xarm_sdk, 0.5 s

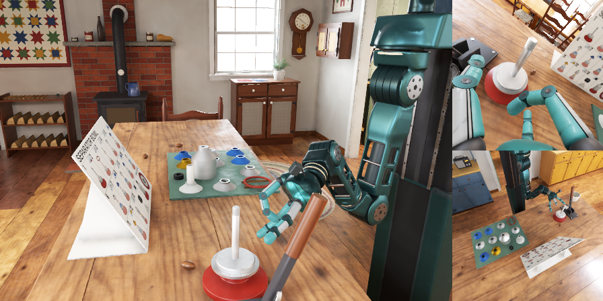R 528 53 139, 87 -14 -48, -17 -98 -2, 112, tips 0 -87 152, -20 -11 109, -72 42 152. Base. Camera 894 663 525, -41 -86 -31, -90 43 0
arm.set_servo_cartesian([527.9, 53.4, 139.5, -177.4, -61.6, -12.3])
arm.set_gripper_position(646)
arm.move_thumb(0.0, -87.2, 152.1)
arm.move_index(-19.6, -11.3, 108.8)
arm.move_middle(-72.3, 41.8, 152.4)
base.move(0.0, 0.0, 0.0)

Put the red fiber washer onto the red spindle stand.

arm.set_servo_cartesian([505.8, -30.8, 119.8, -171.0, -49.7, -33.5])
arm.set_gripper_position(649)
arm.move_thumb(0.0, -88.4, 151.5)
arm.move_index(-18.4, -11.2, 99.4)
arm.move_middle(-72.0, 41.3, 152.8)
